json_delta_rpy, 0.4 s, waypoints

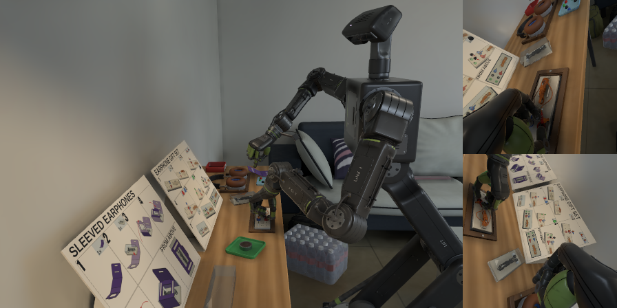R 443 -245 138, 34 -1 -94, 59 78 20, 0, tips 21 44 80, 17 47 124, 6 44 75, -10 41 66, -22 39 60. L 383 31 13, -5 6 -100, -71 70 8, 4, tips 18 -34 107, 18 -61 108, 7 -44 75, -10 -40 66, -22 -39 59. Base. Camera 311 1217 567, 15 -96 -25, -99 -15 -3

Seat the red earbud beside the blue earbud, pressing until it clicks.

{"right": {"position": {"x": -0.3, "y": -0.1, "z": 0.0}, "thumb": {"thumb_x": 0.2, "thumb_y": 0.0, "thumb_z": 0.2}, "index": {"index_x": -0.2, "index_y": 2.2, "index_z": 0.7}, "middle": {"middle_x": 0.0, "middle_y": -0.2, "middle_z": 0.1}, "ring": {"ring_x": 0.0, "ring_y": -0.6, "ring_z": 0.2}, "little": {"little_x": 0.2, "little_y": 0.2, "little_z": 0.0}}, "left": {"position": {"x": -1.5, "y": 3.5, "z": 1.3}, "rotation": {"roll": 0.0, "pitch": -0.1, "yaw": 0.0}, "thumb": {"thumb_x": 0.0, "thumb_y": 0.8, "thumb_z": 0.0}, "index": {"index_x": -0.1, "index_y": -0.1, "index_z": 0.0}, "middle": {"middle_x": 0.0, "middle_y": 0.0, "middle_z": 0.1}, "little": {"little_x": 0.1, "little_y": 0.0, "little_z": 0.1}}, "base": {"forward": 0.1, "left": 0.0, "turn_left": 0.0}}
